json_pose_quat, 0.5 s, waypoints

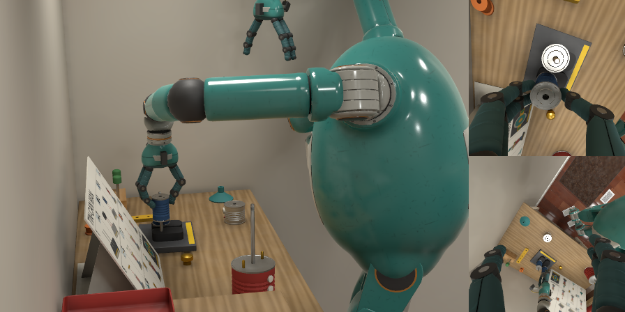R 312 -256 444, 1 0 -100, -91 42 -1, 126, tips 0 -75 146, 12 74 147, -12 74 147. L 507 73 120, 2 -1 -100, -80 -60 -1, 35, tips 0 26 145, 12 -26 146, -12 -25 146. Base. Camera -172 1780 745, 26 -93 -27, -96 -27 -2
{"right": {"position": [0.312, -0.256, 0.444], "rotation": [0.002, -0.538, 0.843, -0.004], "gripper": 0.126, "thumb": [0.000, -0.075, 0.146], "index": [0.012, 0.074, 0.147], "middle": [-0.012, 0.074, 0.147]}, "left": {"position": [0.507, 0.073, 0.120], "rotation": [0.001, -0.895, 0.446, -0.009], "gripper": 0.035, "thumb": [0.000, 0.026, 0.145], "index": [0.012, -0.026, 0.146], "middle": [-0.012, -0.025, 0.146]}, "base": [0.000, 0.000, 0.000]}

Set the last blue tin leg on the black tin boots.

{"left": {"position": [0.508, 0.073, 0.088], "rotation": [0.002, -0.895, 0.446, -0.010], "gripper": 0.020, "thumb": [0.000, 0.009, 0.140], "index": [0.012, -0.012, 0.143], "middle": [-0.012, -0.012, 0.143]}}
